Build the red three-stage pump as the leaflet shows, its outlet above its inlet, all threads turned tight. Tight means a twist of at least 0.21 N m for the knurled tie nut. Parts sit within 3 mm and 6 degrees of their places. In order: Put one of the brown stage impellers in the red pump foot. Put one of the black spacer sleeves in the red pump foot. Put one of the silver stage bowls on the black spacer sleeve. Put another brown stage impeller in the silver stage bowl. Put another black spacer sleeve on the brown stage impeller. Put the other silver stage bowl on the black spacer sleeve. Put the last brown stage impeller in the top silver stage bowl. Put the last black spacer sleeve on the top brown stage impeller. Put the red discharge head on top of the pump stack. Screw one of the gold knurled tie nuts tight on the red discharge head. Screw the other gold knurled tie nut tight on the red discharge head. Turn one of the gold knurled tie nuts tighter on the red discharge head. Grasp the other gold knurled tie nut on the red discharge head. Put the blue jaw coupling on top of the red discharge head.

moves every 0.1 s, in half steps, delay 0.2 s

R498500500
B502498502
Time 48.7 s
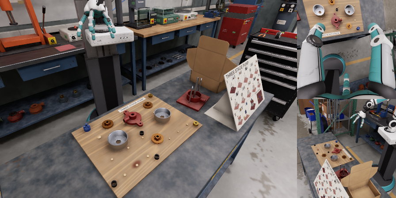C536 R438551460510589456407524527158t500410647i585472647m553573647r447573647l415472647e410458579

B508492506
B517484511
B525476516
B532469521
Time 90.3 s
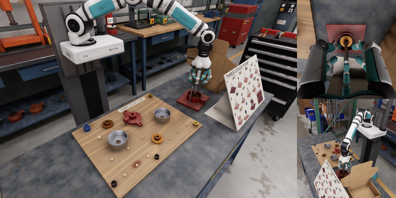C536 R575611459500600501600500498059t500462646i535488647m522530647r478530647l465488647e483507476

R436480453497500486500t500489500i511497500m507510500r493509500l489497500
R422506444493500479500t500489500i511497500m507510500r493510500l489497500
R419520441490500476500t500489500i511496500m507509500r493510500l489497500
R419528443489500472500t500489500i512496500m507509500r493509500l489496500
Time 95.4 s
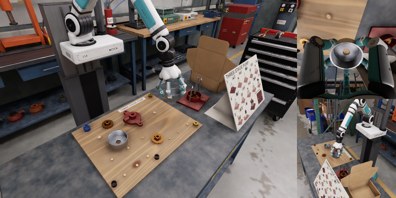C536 R536613426525596488597475501084t500450646i547484646m529540647r471541646l452484646e457480464

R572458563506500501500
R572460563511500514500
R572462563513500522500
R570462562512500526500
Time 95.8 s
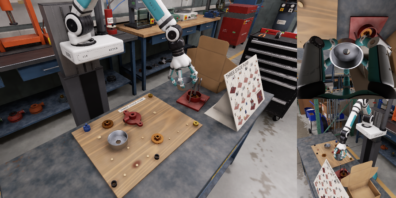C536 R553604440530595489595470500084t500450646i547484646m529540647r471541646l452484646e459478471

R566466557510500526500
R561472550508500527500
R546484539505500521500
R531496528503500514500
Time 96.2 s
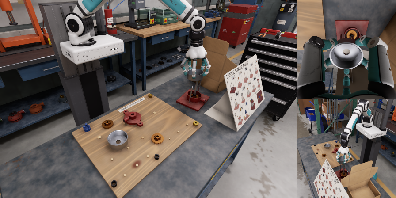C536 R568598454510599498599490498084t500450646i547484646m529540647r471541646l452484646e470488475

R514498515502500508500
hold
hold
hold
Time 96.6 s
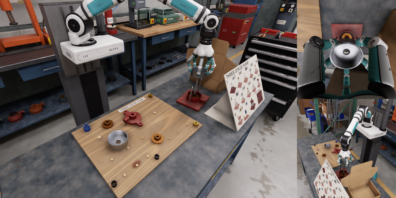C536 R574598459499600500600501498084t500450646i547484646m529540647r471541646l452484646e479500477

hold
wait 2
R498504500502500498500
R500516498
R498524498
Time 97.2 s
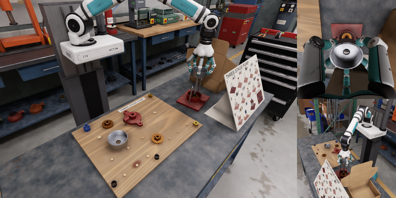C536 R574598459499600500600501498084t500450646i547484646m529540647r471541646l452484646e479500477

R498528500
R496540501i476509494m485481494r514479494
R496552501
R496558499
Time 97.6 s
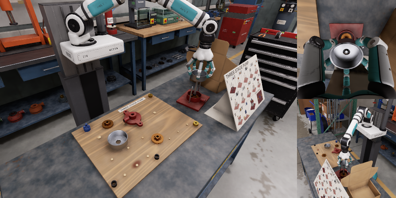C536 R575604459500600500600500498084t500450646i547484646m529540647r471541646l452484646e481503476

R496558499
R498560500500500498500
R498558500
R496546501
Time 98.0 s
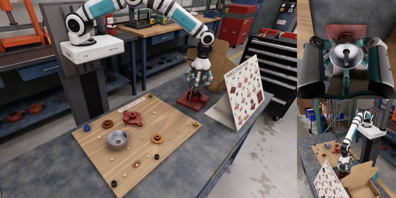C536 R575618459500600500600500498084t500450646i547485646m529541647r470541647l452484646e484509475

R496532501
R496520501m486480493r516479493l524509493
R496512501
R498502498
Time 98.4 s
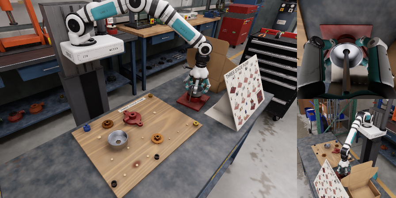C536 R575629459500600500600500498084t500450646i547485646m529541647r470541647l452484646e486516475

hold
hold
R498500500500502500500t500513498i482506496m489485496r512484496l518507496
Rt500504499i494502499m496495499r504494499l506502499
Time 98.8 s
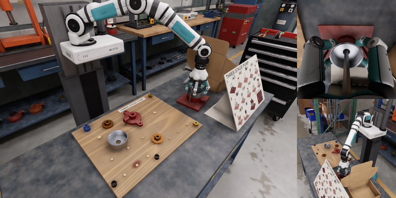C536 R575632459500600500600500498084t500450646i547485646m529541647r471541646l452484646e487517475

Rt500499500i500501500m500501500r499500500l500499500
Ri501500500r499500500l499500500
Rm500501500r500501500
Rt500500499m500501500r500501500l499500500
Rt500498500i502500500m502502500r498503500l498499500
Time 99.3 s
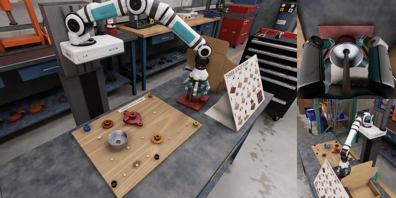C536 R575632459500600500600500497088t500448646i549484647m530542647r469542647l450484646e487518475

Rt500494500i506498500m504505500r496505500l494498500
Rt500494500i507498500m503504500r497504500l495499500
Rt500497500i504499500l497499500
R496492501t500503500i497501500m498498500r502498500l503501500
R496470501t500507500i492503500m496494500r504494500l507502500
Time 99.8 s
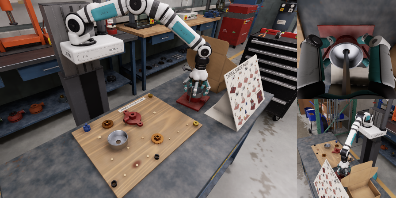C536 R575632459500600500600500497098t500442646i555482647m533546647r466546647l445482646e487518475

R496446499t500510500i490503500m494492500r506492500l510503500
R498424498t500511500i489504500m493491500r506491500l511503500
R496414501t500511500i489504500m493491500r507491500l511504500
R498410500t500511500i489504500m493490500r507490500l511504500
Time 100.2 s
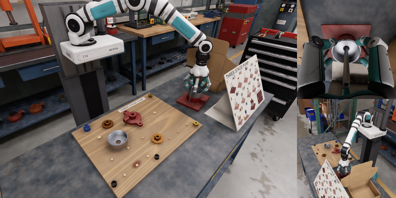C536 R575624459500600500600500497083t500451646i547485647m529540647r471541647l453485647e486514475

R493414495t500502500i498500500m499498500r501498500l501501500
R478426474t500505499i492502498m495493498r505493498l508502498
R461444454500502498500t500501500i498500500m499498500r501498500l502500500
R444476433498502490500t500504500i496501500m498497500r503496500l504501500
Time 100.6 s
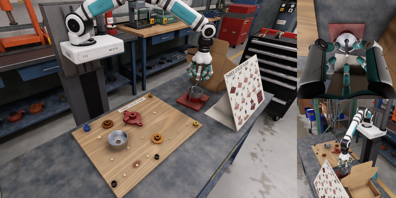C536 R574605458501600500600499497063t500461646i537488647m523532647r477532647l462488647e481504476

R433504423494500481500t500501500i498501500m499498500r501498500
R430520420490500476500t500508498i489504496m493490496r507490496l511504497
R431526422487500472500t500500501i499500500m499499500r500499500l500500501
R431532423485500471500t500501500i498501500m499499500r501499500l502501500
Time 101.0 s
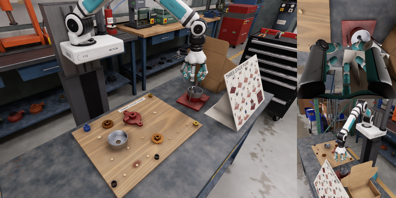C536 R562602442511599497599489496054t500464646i533489646m520528646r480528646l467489646e471491471

R434532425485500473500t500498501i505499502m503504502r497504502l496499501
R434532425485502479500i503499501
R435532423487502487500r499502501
R435532423489502496500
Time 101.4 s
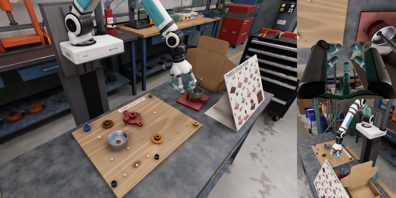C536 R548609425531594487595468499050t500466646i531490646m519526646r481526646l468490646e461482466

R435532421492502502500
R435532423495502505500
R435532423495502507500
R437532422496502509500
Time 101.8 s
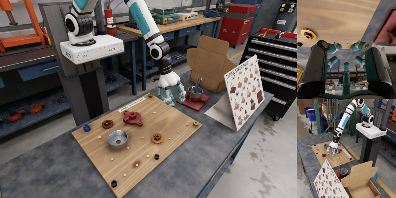C536 R533617407533592480594466500052t500466646i532490646m520527646r480528647l467489646e457482458

R437532422498502509500
R437530424498502509500
R443526431500502508500
R458520450499502506500
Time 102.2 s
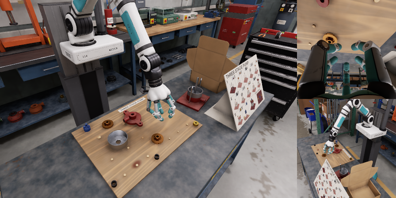C536 R520625390527594478596472499052t500466646i532490646m520527646r480528647l467489646e454486448

R472512467499502504500
R484504485501500504500
hold
R498498500
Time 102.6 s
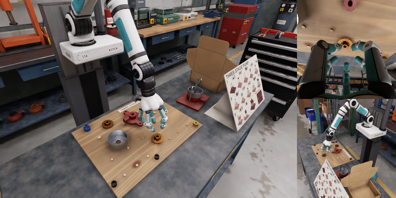C536 R511629380523595478597476498052t500466646i532490646m520527646r480528647l467489646e453490441

hold
hold
hold
R502504498504504501500t500503500i497501500m498497500r502497500l503501500
R503510495510508506500t500504500i496501500m497496500r503496500l504501500
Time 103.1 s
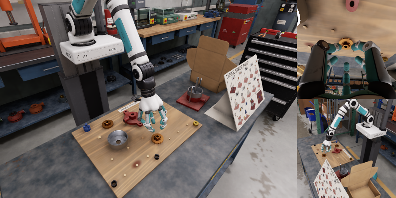C536 R511629380522595478597477498052t500466646i532490646m520527646r480528647l467489646e452490441

R504516491512512509500t500504500r503496500
R508520488517514512500t500504500i496501500m497496500r503496500l504501500
R509524488520516514500t500504500i496501500m497496500r503496500l504501500
R508526488520518516500t500504500i496501500m497496500r503496500l504501500
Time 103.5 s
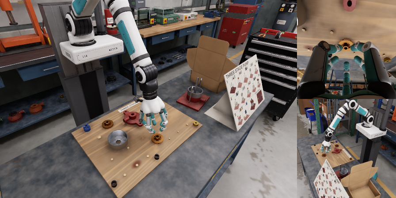C536 R512632379517597483598481491045t500469646i529490646m518524646r482525647l470490646e454494439

R506528490516516515500t500504500i496501500m497496500r503496500l504501500
R504530491513512511500t500504500i496502500m497496500r503496500l504502500
R501528496508506508500t500504500i496502500m497496500r503496500l504502500
R498524498t500504500i496502500m497496500r503495500l504502500
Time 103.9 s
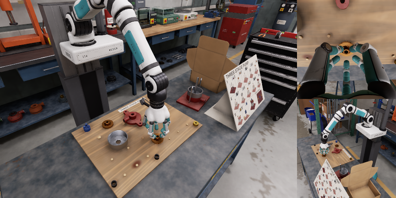C536 R514638377504600496597495477034t500474646i525492646m515520647r486520647l474491646e459506434

R498512500500500500500t500504500i496501500m497496500r503495500l504501500
Rt500504500i496501500m497496500r503495500l504501500
Rt500504500i495501500m497496500r504495500l505501500
Rt500504500i495501500m496495499r500500499l505501500
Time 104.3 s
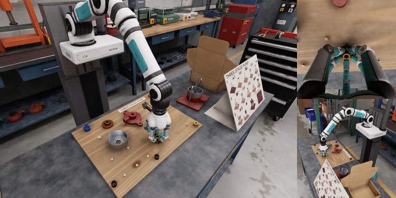C536 R514643376500600499597500474023t500479646i520494646m511515647r489515647l479493646e461512431

Rt500499500i499500500m499499499r500501499l505502500
Rt500502499i498501499m498498498r503497498l501500499
Rt500507496i492503495m494492495r507490495l507502495
Rt500512494i485505491m490486491r511485491l514504491
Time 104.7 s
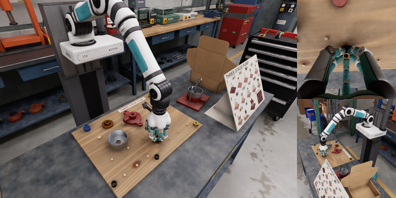C536 R514643376500600499597500474019t500481647i517494647m509513648r490514647l483494647e461512431

Rt500514492i482506489m488483488r512483488l518506489
Rm489484489r512484489l517506490
R498494500t500514493
R500472502
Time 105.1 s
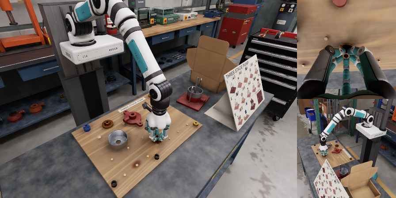C536 R514643376500600499597500474015t500482646i516495646m508512646r491511647l484494646e461512431

R504450509
R517434531494498493500
R533430554489496486500
R545436572483494479500
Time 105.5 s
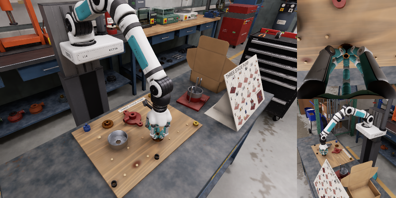C536 R515638377500600499597499474015t500482647i516495646m509512647r491511647l484495646e461508433

R551448579482494475500
R554456582484494473500
R554460582486494475500
R554464582489494478500
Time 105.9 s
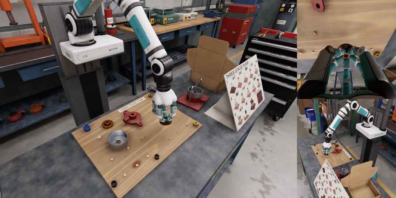C536 R525625391515598488596483479015t500482647i516495646m509512647r491511647l484495646e459492446

R556464582494492481500
R556464584496492484500
R556466584499492488500
R556466582505492495500
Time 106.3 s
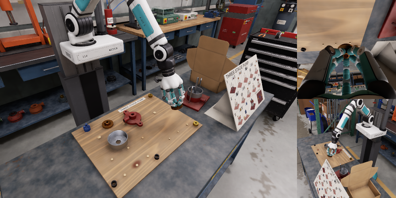C536 R539617409532593480593465487015t500482647i516495646m509512647r491511647l484495646e459484458

R558464581509494502500
R560462581511494514500
R560464581513492522500
R560464581512492526500i482504490m490484489
